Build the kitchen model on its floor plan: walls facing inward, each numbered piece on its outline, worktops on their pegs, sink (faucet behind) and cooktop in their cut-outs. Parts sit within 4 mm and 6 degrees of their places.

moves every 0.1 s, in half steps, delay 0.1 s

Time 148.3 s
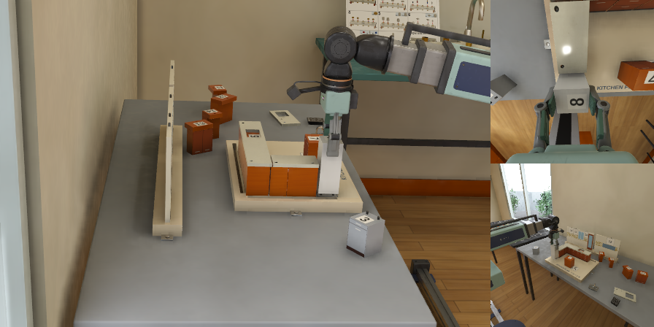C522 R558657662500600500493500600049e582603660

hold
hold
R500502500
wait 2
R500502500500500500510
hold
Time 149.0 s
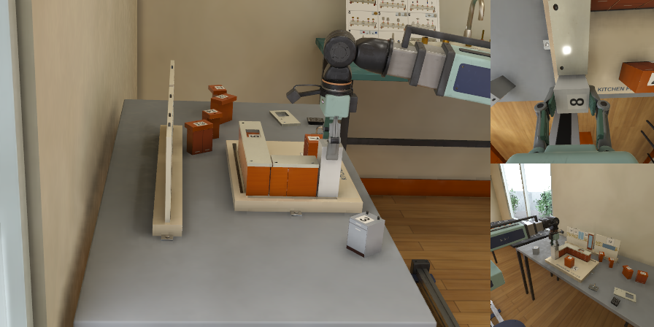C522 R558659662500600500493500600049e582605660

hold
hold
hold
hold
R500472500
R500446498
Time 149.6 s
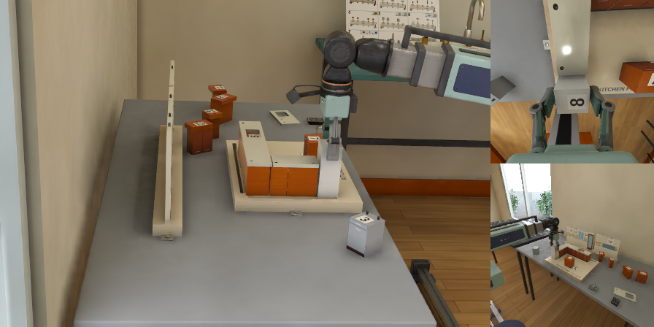C522 R558659662500600500493500600059e583605660

R503426491500504500500
R505424479500510500500
R512446458500522500500
R517472435500532498511
R522494416500542498500
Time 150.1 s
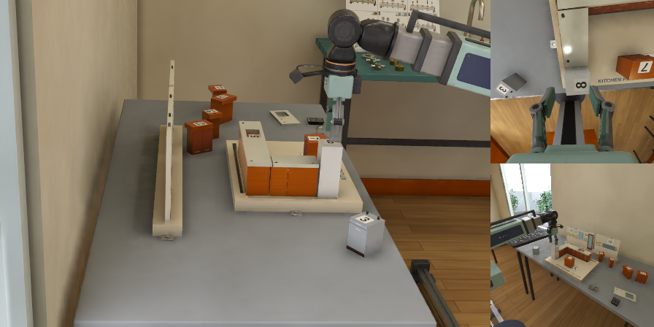C522 R559646657500600500502500600059e584595655

R524506405498546500500
R526512401498548500500
R526516401498550500500
R526522401500550500500
R526526401500550500500
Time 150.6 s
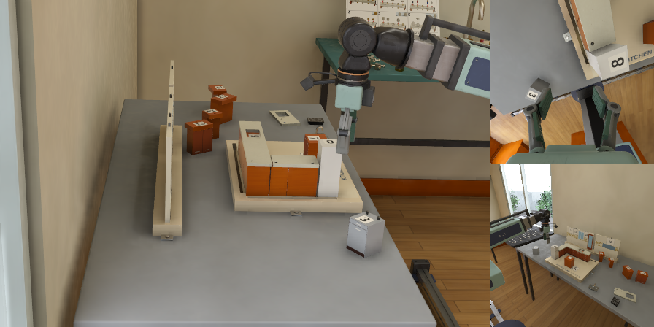C522 R563648640500600500530500595070e587596643

R527528399500550500500
R527528399498550500500
R527528399498550500500
R526530401498550500500
R523536410498546500500
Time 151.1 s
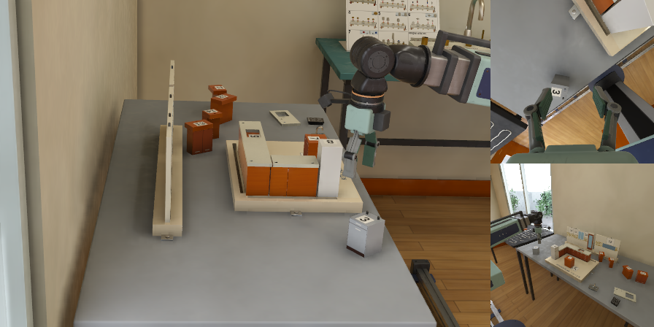C522 R569653620500600501560500580070e592600627

R521542422498540500500
R516548443498528500500
R511550466
R504538483500508500500
R501522494
